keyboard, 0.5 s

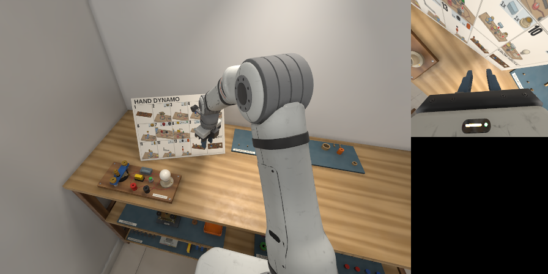R 7 603 567, -4 99 10, 67 -4 74, 32. Base. Camera 730, 0 71 71, 100 0 0

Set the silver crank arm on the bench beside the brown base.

> d115 f9 w35 k1 q8 l1
